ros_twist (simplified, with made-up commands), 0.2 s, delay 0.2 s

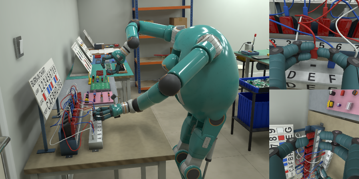R 521 -121 230, 76 1 -65, -64 -17 -75, 19, tips 0 -19 130, 12 18 131, -12 17 131. L 599 216 84, 99 8 -10, 8 -100 -3, 7, tips 0 14 129, 12 -7 131, -12 -13 130. Base. Camera 535 1513 587, -11 -95 -29, -99 13 -4

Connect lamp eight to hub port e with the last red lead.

right_twist: {linear: {x: -0.079, y: -0.067, z: 0.008}, angular: {x: 0.93, y: 0.64, z: -1.26}}
right_gripper: {position: 0.019}
right_thumb: {thumb_x: 0.000, thumb_y: 0.000, thumb_z: 0.000}
right_index: {index_x: 0.000, index_y: 0.000, index_z: 0.000}
right_middle: {middle_x: 0.000, middle_y: 0.000, middle_z: 0.000}
left_twist: {linear: {x: 0.000, y: 0.000, z: 0.000}, angular: {x: 0.00, y: 0.00, z: 0.00}}
left_gripper: {position: 0.000}
left_thumb: {thumb_x: 0.000, thumb_y: 0.000, thumb_z: 0.000}
left_index: {index_x: 0.000, index_y: 0.000, index_z: 0.000}
left_middle: {middle_x: 0.000, middle_y: 0.000, middle_z: 0.000}
cmd_vel: {linear: {x: 0.000, y: 0.000}, angular: {z: 0.00}}
